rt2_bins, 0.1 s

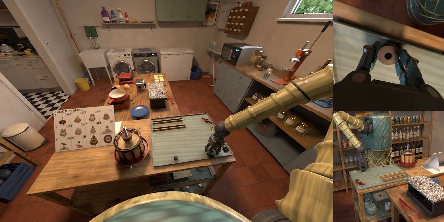R 497 -377 35, 0 1 -100, -1 100 1, 51. Base. Head -8 40. Camera 134 -13 739, 76 -11 -64, -14 -99 0

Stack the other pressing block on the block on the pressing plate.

0 128 128 134 128 128 128 162 128 128 128 128 128
